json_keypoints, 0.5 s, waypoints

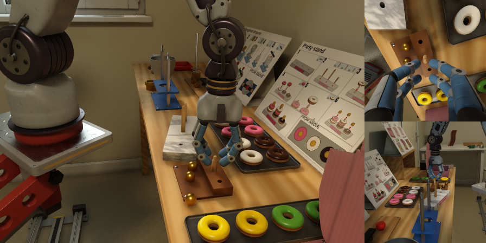R 456 -392 78, 0 0 -100, 56 -83 0, 16, tips 19 -16 147, 18 16 147, -18 15 146, -18 -16 147. Base. Camera -20 -662 402, 72 56 -41, 62 -79 2
{"arm": {"points": [456.2, -391.7, 197.7, 446.2, -376.8, 77.7, 466.2, -406.4, 77.7], "thumb": [18.8, -16.1, 146.9], "index": [18.4, 15.6, 146.9], "middle": [-18.4, 15.5, 146.5], "ring": [-18.4, -16.0, 146.7]}, "base": [0.0, 0.0, 0.000]}

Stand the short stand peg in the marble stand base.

{"arm": {"points": [456.5, -392.1, 184.7, 451.0, -383.8, 64.7, 462.2, -400.4, 64.7], "thumb": [18.8, -4.3, 144.0], "index": [18.4, 1.7, 143.0], "middle": [-18.4, 3.3, 142.6], "ring": [-18.4, -2.6, 142.8]}, "base": [-0.2, -0.2, 0.000]}
